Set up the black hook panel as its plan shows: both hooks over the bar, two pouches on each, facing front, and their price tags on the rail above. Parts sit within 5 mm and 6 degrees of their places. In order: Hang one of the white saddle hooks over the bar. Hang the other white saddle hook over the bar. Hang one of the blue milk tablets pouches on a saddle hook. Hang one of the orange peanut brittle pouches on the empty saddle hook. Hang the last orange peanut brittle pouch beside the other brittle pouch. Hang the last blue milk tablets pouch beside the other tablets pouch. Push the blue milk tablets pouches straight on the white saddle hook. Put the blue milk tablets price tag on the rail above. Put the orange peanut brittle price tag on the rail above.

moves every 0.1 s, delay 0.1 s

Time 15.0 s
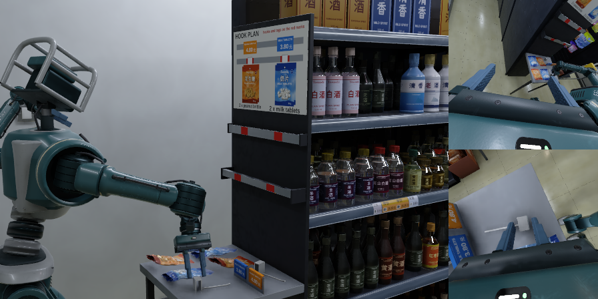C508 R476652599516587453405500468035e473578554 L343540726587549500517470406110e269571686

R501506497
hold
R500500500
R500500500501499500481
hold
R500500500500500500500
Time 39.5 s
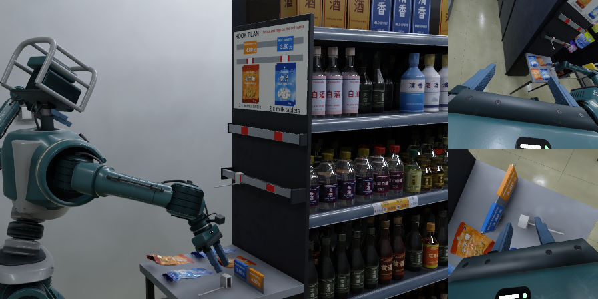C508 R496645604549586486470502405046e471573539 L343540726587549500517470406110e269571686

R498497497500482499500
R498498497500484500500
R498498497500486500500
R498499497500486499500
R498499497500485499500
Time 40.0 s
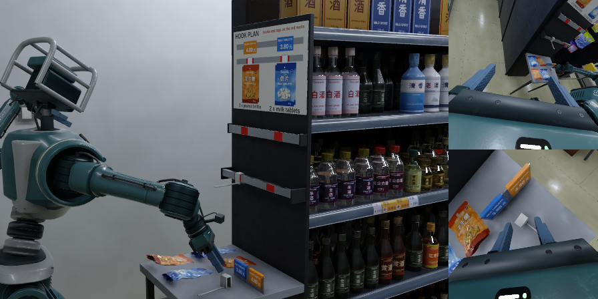C508 R495643603552585502501502400046e468571530 L343540726587549500517470406110e269571686

R498499496500484499500e494491484
R498499496500482499500e492492482
R498500497500482500500
R498500497500482500500
R498500498500482499500
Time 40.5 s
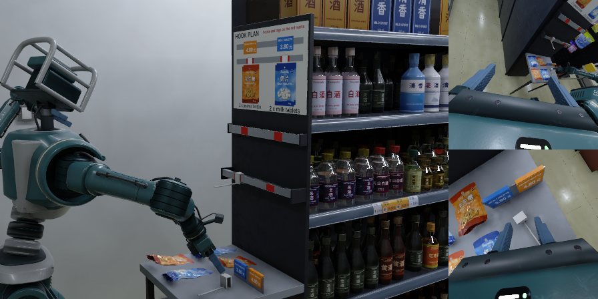C508 R494643601550584519533501406046e464567520 L343540726587549500517470406110e269571686

R498501499500482499500
R499502500500483500500
R500503501500486500500
R502505502500490499500
R504508503500495500500
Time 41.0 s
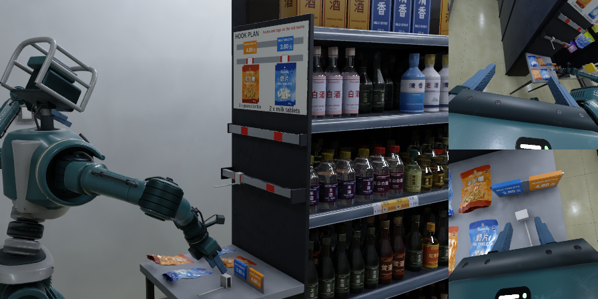C508 R493644601543584533560500420046e461566515 L343540726587549500517470406110e269571686

R503506502500498500500
hold
hold
hold
R500500500
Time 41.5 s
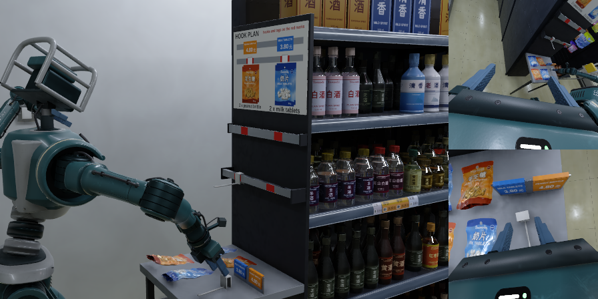C508 R494646601543584534563500422046e461567515 L343540726587549500517470406110e269571686

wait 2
R503507503
R506514505
R506514505
R505511504500500501500
R502506503
hold
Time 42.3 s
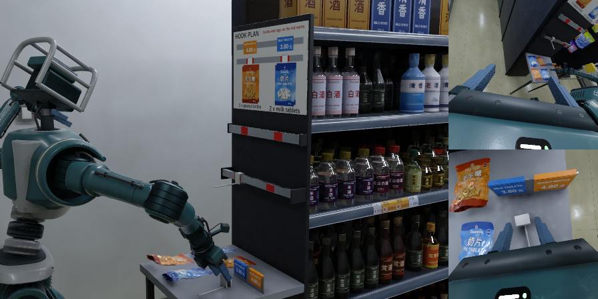C508 R497652604542584534563501422046e464569520 L343540726587549500517470406110e269571686

hold
R501500500500500499478
hold
R500500500
hold
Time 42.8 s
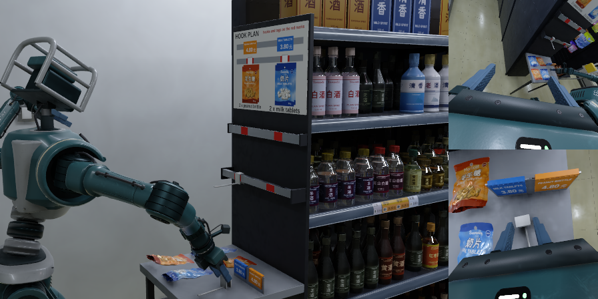C508 R497652604542584534563500422031e464569520 L343540726587549500517470406110e269571686

hold
hold
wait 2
R501489500
R503477502501501499500
R507465505502502498500
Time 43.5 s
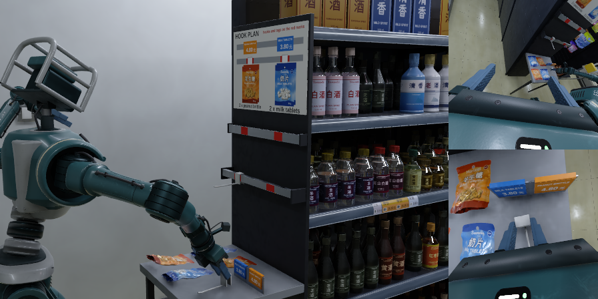C508 R497647604543583534562500422029e463567518 L343540726587549500517470406110e269571686

R511457508502502497500e500484498
R513452510502502497500
R512450509502502496500
R510449508503503496500
R508449507503503496500
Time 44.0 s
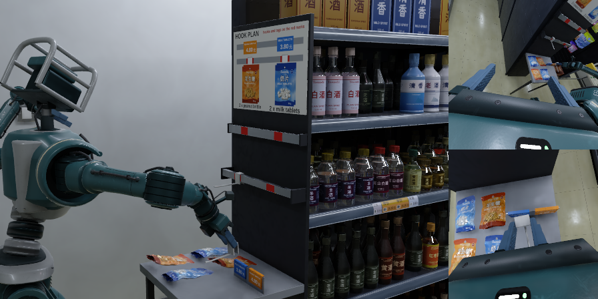C508 R504621609550579536559500419029e462559517 L343540726587549500517470406110e269571686

R506449506503502496500
R505448505503502496500
R507448505503503496500e500484503
R510450506502503497500e502482506
R513455509502502497500e503484507
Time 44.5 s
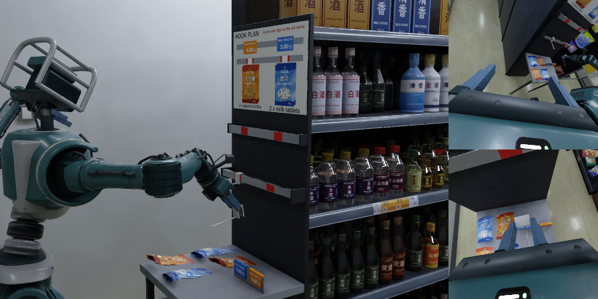C508 R508592612557573537554500416029e462551517 L343540726587549500517470406110e269571686

R515462510502501497500
R514473508502501498500
R512482507501501498500
R515483508501501498500
R520480512501501498500
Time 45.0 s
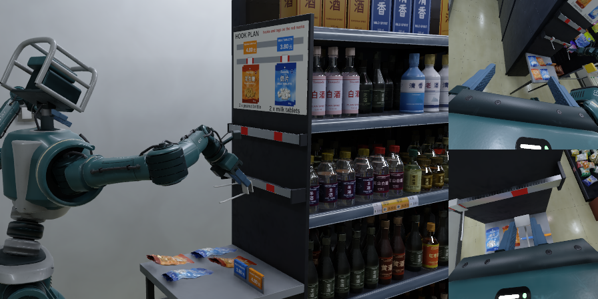C508 R516577616561570538553500415029e464546522 L343540726587549500517470406110e269571686

R528479517502501498500
R533481519502501498500
R530487517501501498500
R522494512
R513502507
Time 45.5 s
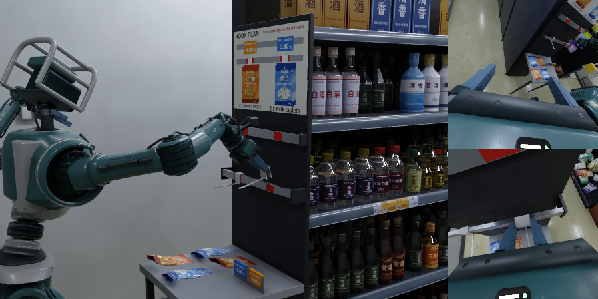C508 R531569625563567538551500414029e469543534 L343540726587549500517470406110e269571686

R506506503
R502505501
hold
hold
hold
hold
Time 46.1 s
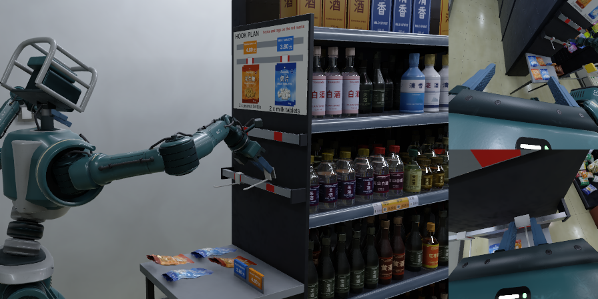C508 R532571626564567538551500414029e470544535 L343540726587549500517470406110e269571686

R501506501500501500500
R502512502499501500500
R502511502
R502506502500500501500
R503503502498500504500
R504501502496500507500e502492513
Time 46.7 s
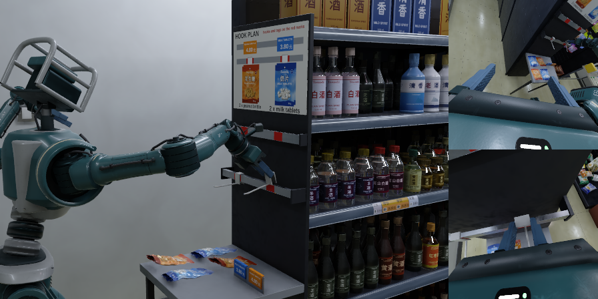C508 R533575627563568537550500414029e471545538 L343540726587549500517470406110e269571686

R504500502494500511500
R503501502492500513500
R502504502493500511500
R501508501496500507500
R500511500498500503500
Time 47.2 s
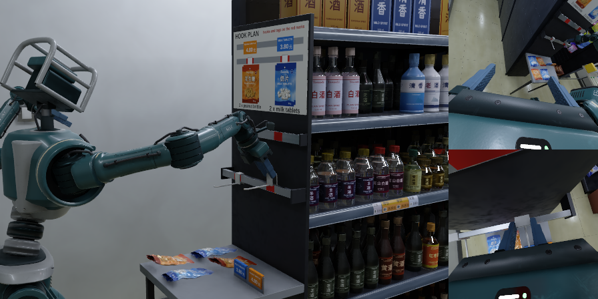C508 R535577628548583528550500414029e472542548 L343540726587549500517470406110e269571686

R499511500
R499509500
R500507499
R500505499
R499503500
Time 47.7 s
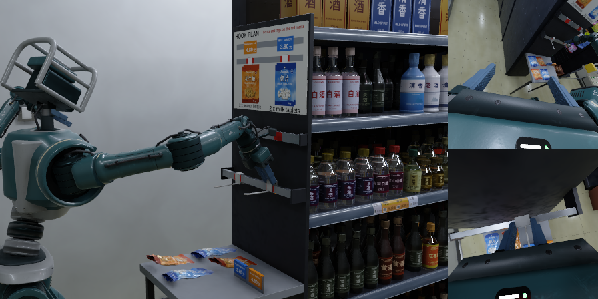C508 R535582628547584527550499414029e473544548 L343540726587549500517470406110e269571686

R499501500
R499501500500500501500
hold
hold
R500499500500500500515
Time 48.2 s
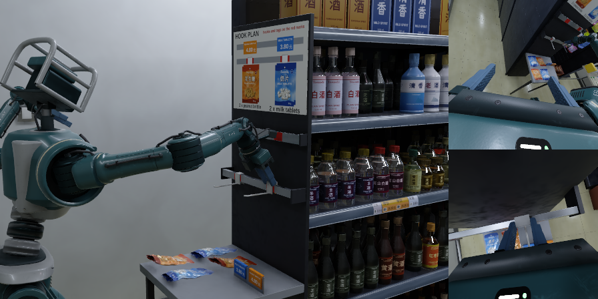C508 R535582628547584527551500414029e473544548 L343540726587549500517470406110e269571686

hold
hold
R500500500
hold
hold
R496493498
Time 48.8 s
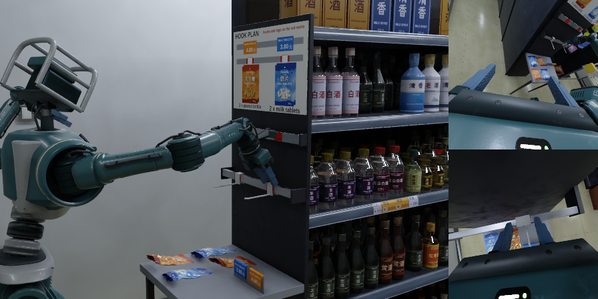C508 R535582628547584527551500414044e473544548 L343540726587549500517470406110e269571686

R492487498
R489487503
R487491510
R481489520e499489511
R475486528501500499500e499486516
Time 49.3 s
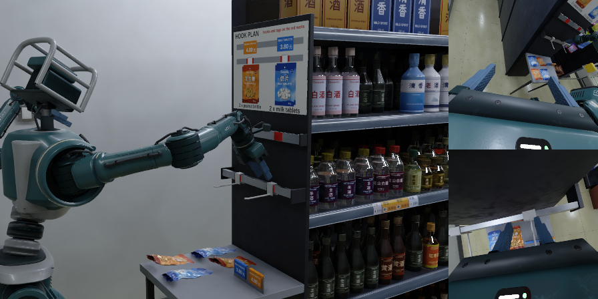C508 R528576632547584527550500414044e472540549 L343540726587549500517470406110e269571686

R471487532
R472489531
R479493525500500499500
R486498519
R489502519501500500500
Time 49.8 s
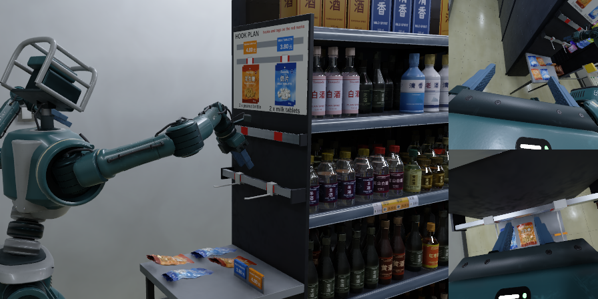C508 R515571647549583528550499414044e472536559 L343540726587549500517470406110e269571686

R488505524501500500500
R486509534e497499528
R485513540501500499500e496500534
R488512536
R492511527
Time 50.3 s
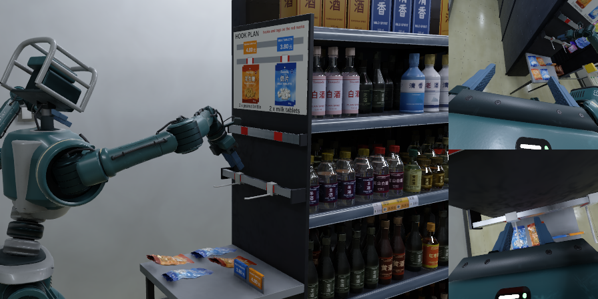C508 R508576665549582529550500414044e470537574 L343540726587549500517470406110e269571686

R497509517
R501508509
R502505503
hold
hold
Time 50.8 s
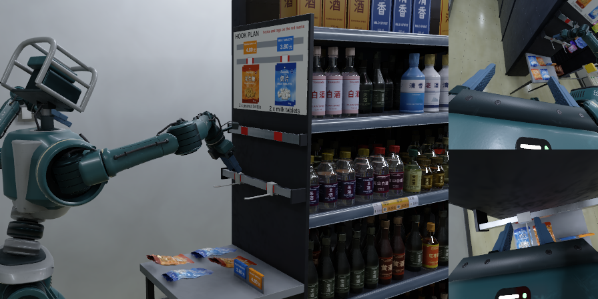C508 R508580670549582529550501414044e470538579 L343540726587549500517470406110e269571686

R501503501500499499500
R503507503
R504509503
R504508502499500500500
R502504501
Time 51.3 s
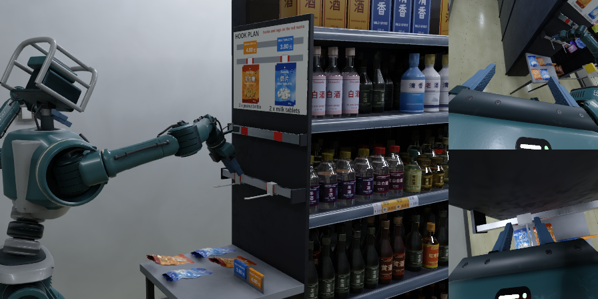C508 R509583671550582529551500414044e470540580 L343540726587549500517470406110e269571686

hold
hold
R500500500500500500484
hold
hold
hold
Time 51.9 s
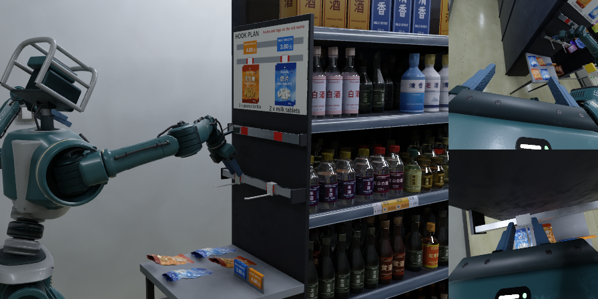C508 R509583671550582529551499414030e470540581 L343540726587549500517470406110e269571686

hold
hold
R501500500500500500516
hold
hold
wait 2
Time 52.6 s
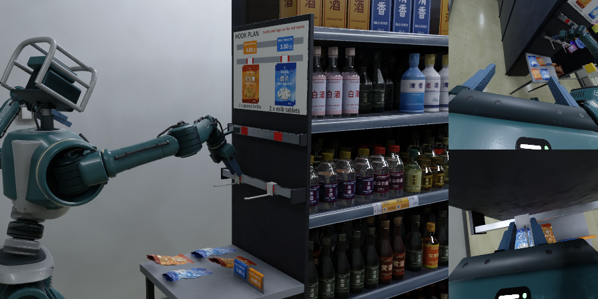C508 R509583671550582529551499414033e470540581 L343540726587549500517470406110e269571686

hold
hold
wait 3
R496494498500500500519
R491489497500500501540
R486489500500499501540
